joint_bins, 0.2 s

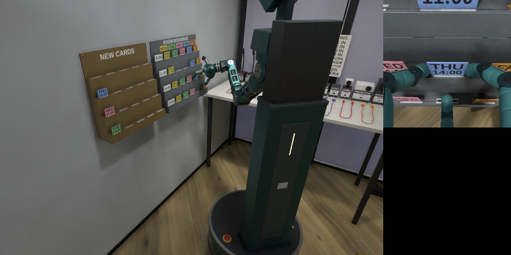R joints 0 44 86 76 -89 85, 667 195 928, 57 59 -57, 42 -81 -41, 55, tips 0 -36 152, 32 19 152, -29 17 151. Torso joints 480. Base. Camera -862 534 1367, 87 -17 -46, -19 -98 -1

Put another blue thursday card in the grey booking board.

128 128 129 128 128 128 88 128 128 128 128 129 128 128 128 128 128 128 128 128
